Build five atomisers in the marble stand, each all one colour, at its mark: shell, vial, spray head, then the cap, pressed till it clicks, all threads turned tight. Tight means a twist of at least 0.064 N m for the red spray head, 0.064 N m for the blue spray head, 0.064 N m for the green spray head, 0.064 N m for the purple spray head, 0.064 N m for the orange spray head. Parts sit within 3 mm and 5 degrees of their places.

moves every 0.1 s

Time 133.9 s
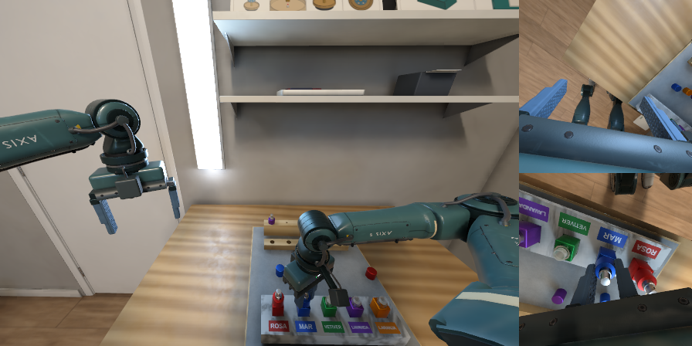C524 R529616317500600500410500457027e603552312 L440564327500600501592500540109e399523264

R500500499500554500500
R500500500500554500500
R500500500499553500500
R500500500499553500500
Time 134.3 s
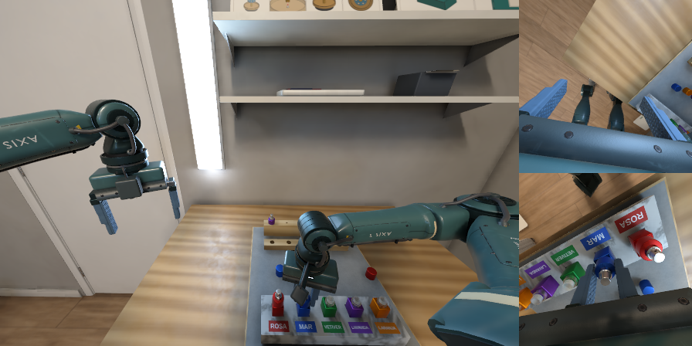C524 R529616317500600500407500537027e603553312 L440564327500600501592500540109e399523265

R500500500500553500500
R500500500500554500500e500500500
R500500500500550500500
R499500500500531500500
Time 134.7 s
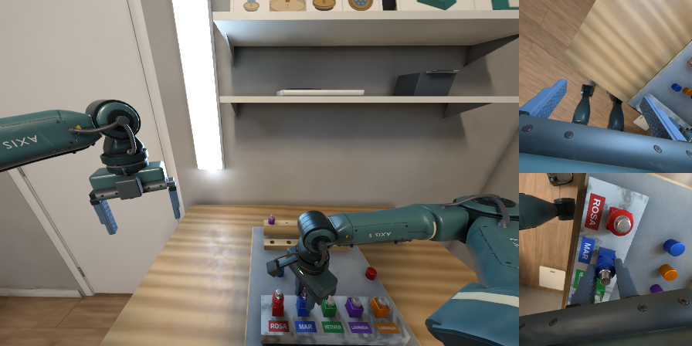C524 R529616317500600500454500589027e603553312 L440564327500600501592500540109e399523265

hold
hold
R500500500500500501500
hold
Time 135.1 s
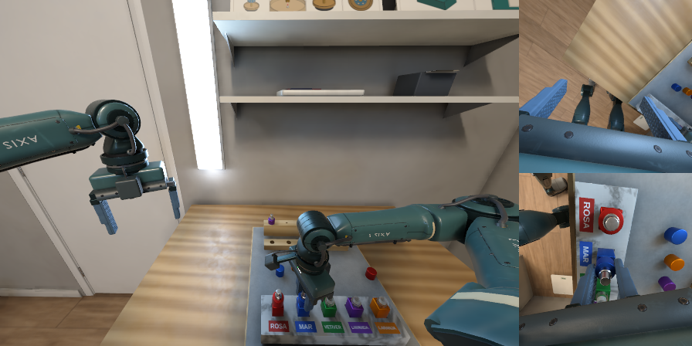C524 R529616317500600500470500596027e603553312 L440564327500600501592500540109e399523264

hold
R499500500500485500510
R499500500500469500509
R500500500500458500500e501498500
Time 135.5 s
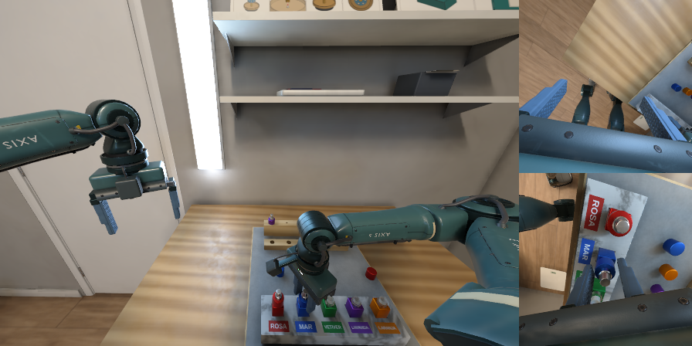C524 R528616317500600500449500586037e603553312 L440564327500600501592500540109e399523264

R501500500500451500500
R501500500500447500500
R500500500500446500500e501498500
R500500500500446500500
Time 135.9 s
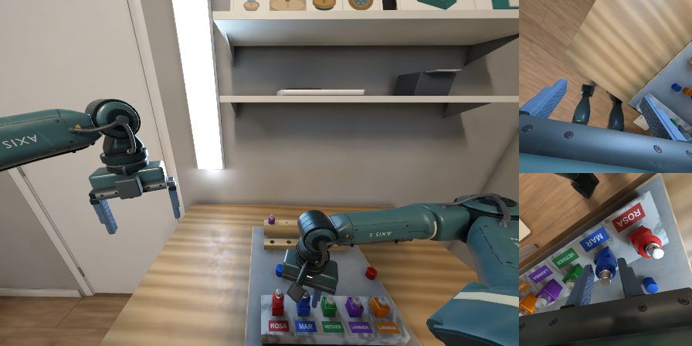C524 R529616317500600500403500525036e603552312 L440564327500600501592500540109e399522264

R500500500500446500500
R500500500500447500500e498497501
R500500500500447500500
R500500500500446500500
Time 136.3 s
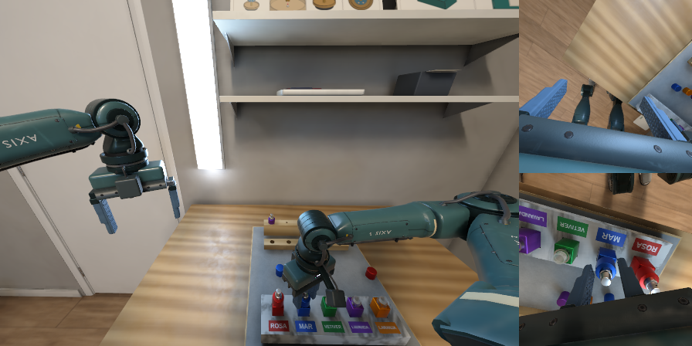C524 R529616317500600500416500446036e603551312 L440564327500600501592500540109e399522264

R500500499500447500500
R500500500500447500500
R500500500500447500500e501498500
R500500500500447500500
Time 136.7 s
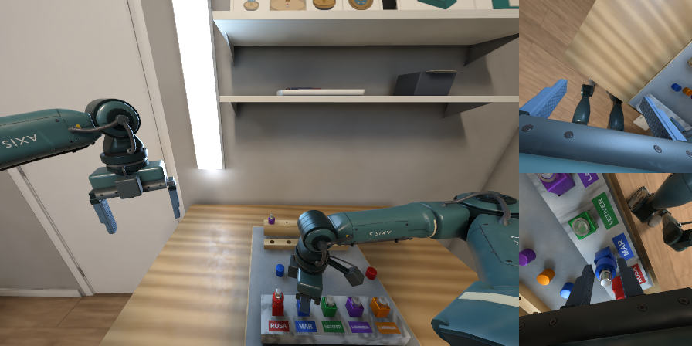C524 R529616317500600500482500402036e603551312 L440564327500600501592500540109e399522264

R500500500500446500500
R500500500500446500500e501498500
R500500500500446500500
R500500500500447500500
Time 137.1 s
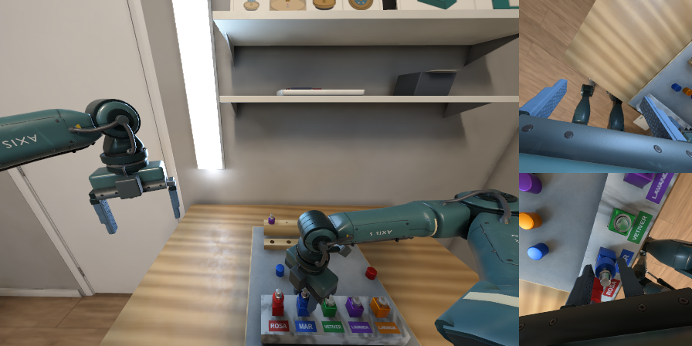C524 R529616317500600501560501420036e603551312 L440564327500600501592500540109e399522264

R501500500500447500500
R501500500500447500500e500496500
R500500500500447499500
R499500500500446499500
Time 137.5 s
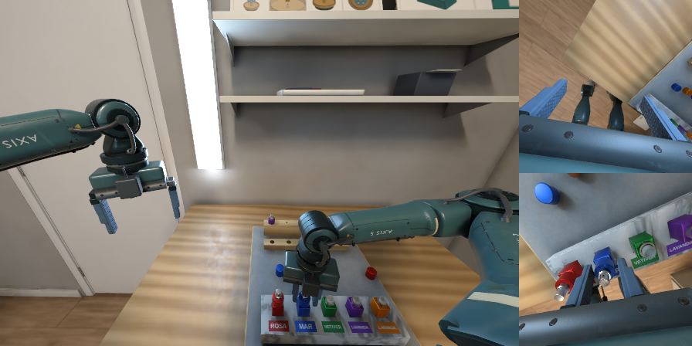C524 R529616317500600501599500489036e603550312 L440564327500600501592500540109e399522265

R500500500500447500500
R501500500500447500500
R500500500500446500500e501498500
R500500501500446500500
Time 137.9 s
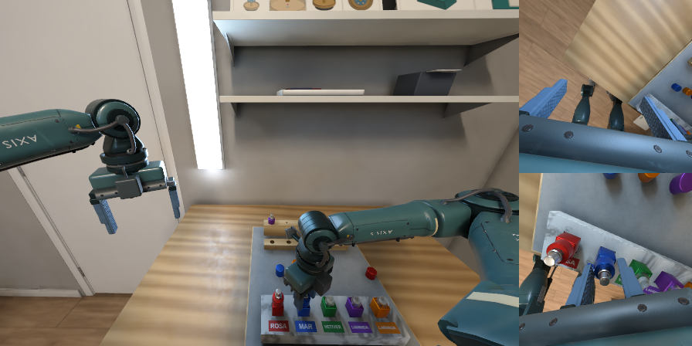C524 R529616317500600501576500565036e603550312 L440564327500600501592500540109e399522265

R500500501500450500500
R500500500500470500500
R500500500500490500500
hold
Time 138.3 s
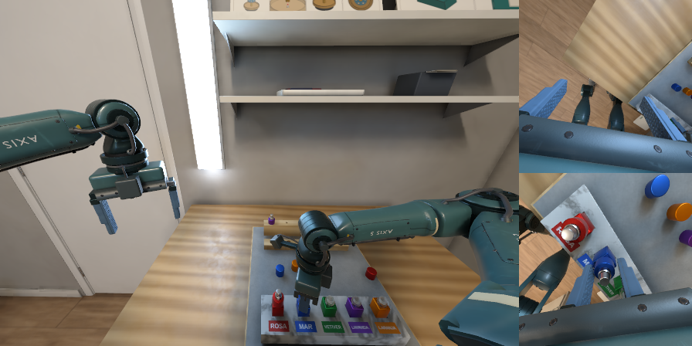C524 R529616317499600501537500593036e603550312 L440564327500600501592500540109e399523264

hold
R500500500500515500485
R500500500500531500500e498499501
R500500500500542500500
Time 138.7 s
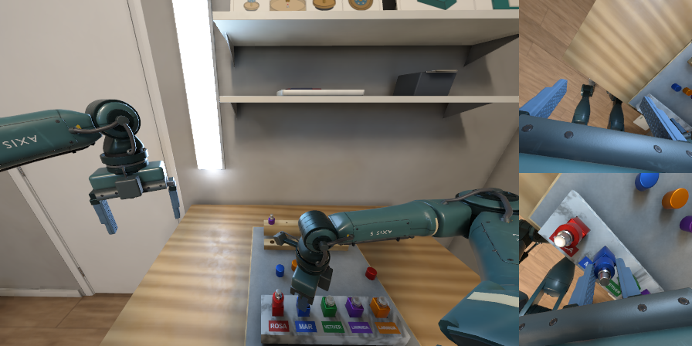C524 R529616317500600501551500586031e603550312 L440564327500600501592500540109e399523264

R500500500500549500500
R500500500500553500500
R499500500500554500500e500500501
R499500500500554500500
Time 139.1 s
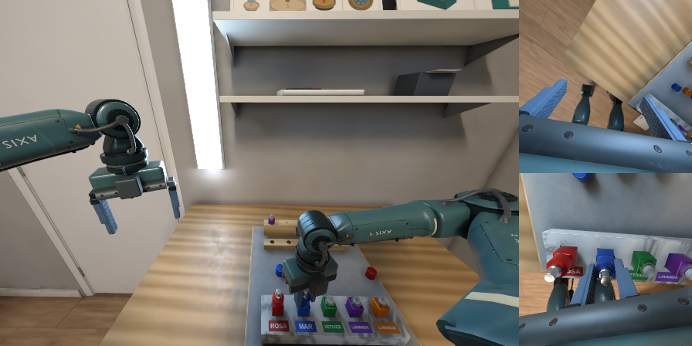C524 R529616317500600500598500517027e602550312 L440564327500600501592500540109e399522265

R500500500500554501500
R500500500500554501500e501498499
R500500500500553500500
R499500500500553500500
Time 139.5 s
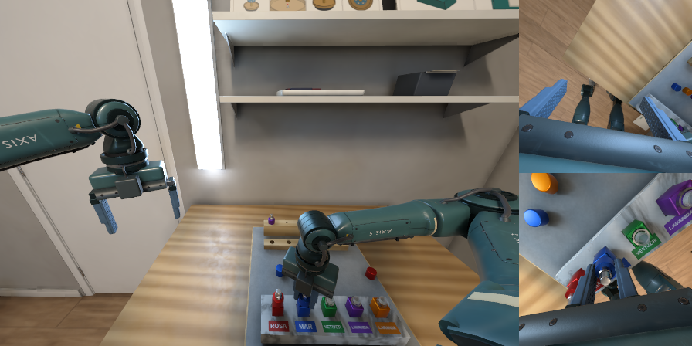C524 R529616317500600500580500440027e603550312 L440564327500600501592500540109e399522265

R500501500501554500500
R500500500501554500500
R500500500500553500500
R500500501500553501500e501499499
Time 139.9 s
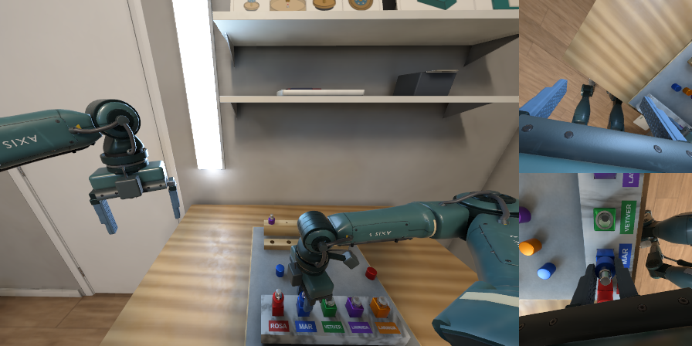C524 R529616317500600500520500402027e603552312 L440564327500600501592500540109e399523265

R500500500500554500500
R500500500500554500500
R500501500500553500500
R500500500500553500500
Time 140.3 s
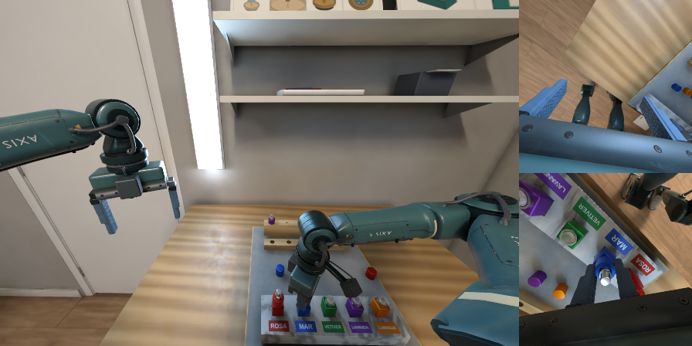C524 R529616317499600500434500425027e603552312 L440564327500600501592500540109e399522264

R500500500500554500500e498498501
R500500500500553500500
R500500500500553500500
R500500500500553500500
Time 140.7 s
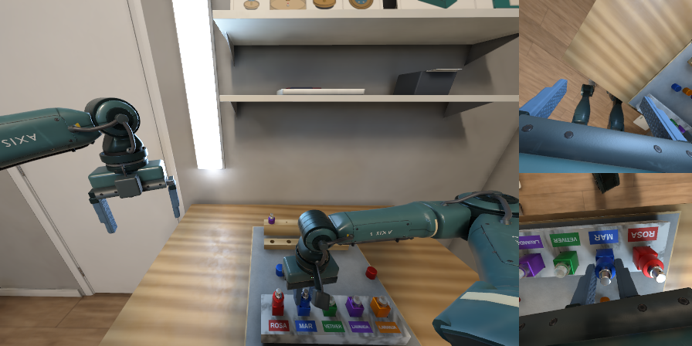C524 R529615317499600500400499497027e603551312 L440564327500600501592500540109e399522264

R500500500500554500500
R500500500500554500500
R500500500500553500500e498498501
R500500500500553500500
